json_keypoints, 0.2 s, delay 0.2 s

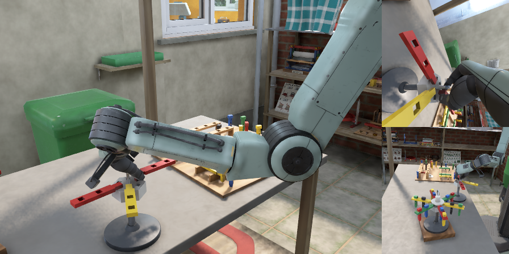R 442 399 170, 22 -56 -80, 95 30 6, 2, tips 19 42 148, 21 71 150, 8 54 76, -14 51 68. Base. Camera -337 587 582, 86 -38 -34, -41 -91 -2
{"arm": {"points": [415.0, 466.9, 266.0, 431.1, 396.0, 169.9, 452.0, 402.5, 171.1], "thumb": [18.6, 41.7, 147.9], "index": [21.3, 71.0, 149.7], "middle": [8.3, 54.3, 75.8], "ring": [-13.8, 51.4, 67.7]}, "base": [0.0, 0.0, 0.000]}

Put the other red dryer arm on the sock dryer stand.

{"arm": {"points": [415.7, 466.4, 270.8, 430.9, 395.1, 174.7, 453.1, 402.0, 175.9], "thumb": [19.6, 39.9, 148.1], "index": [21.4, 72.7, 149.7], "middle": [8.2, 53.5, 76.3], "ring": [-13.7, 50.6, 68.2]}, "base": [-0.1, 0.0, 0.000]}
